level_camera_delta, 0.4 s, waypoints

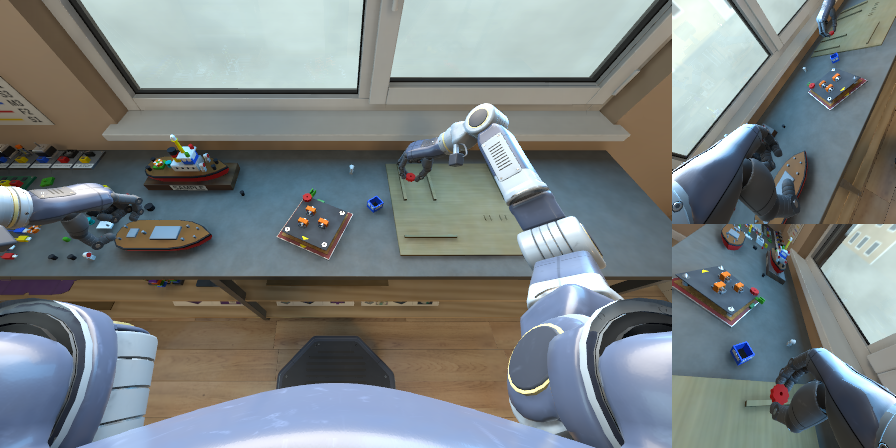R 233 530 517, 0 100 1, -88 0 47, 23, tips 16 27 124, 23 65 125, 6 64 126, -10 43 56, -22 42 51. L -420 400 241, 1 100 0, -48 0 -88, 21, tips 17 -22 107, 17 -72 108, 6 -43 74, -10 -40 66, -21 -39 60. Base. Head 0 57. Camera 632, 0 84 54, 100 0 0

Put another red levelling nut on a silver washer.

R477500467499465501485t499511498i499494498m500493497r500500500l500500500 L500500500500500500501t500500500i500500500m500500501r500500500l500501499 B500500500
